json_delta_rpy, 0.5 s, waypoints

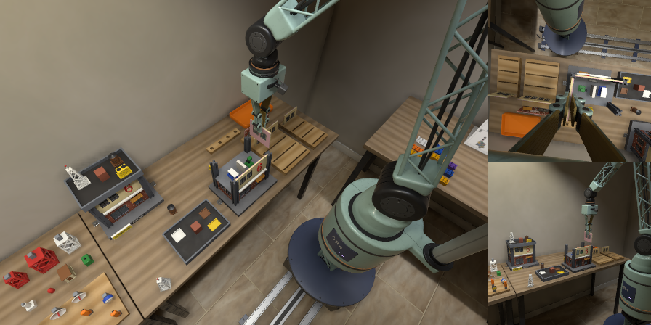R 223 -472 283, -2 0 -100, 98 18 -2, 5. Base. Camera 640 36 930, -33 -49 -80, -83 55 1

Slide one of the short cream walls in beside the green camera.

{"arm": {"position": {"x": 3.8, "y": 0.7, "z": -12.2}, "rotation": {"roll": 0.1, "pitch": -1.3, "yaw": 0.4}, "grip": 0.00}}
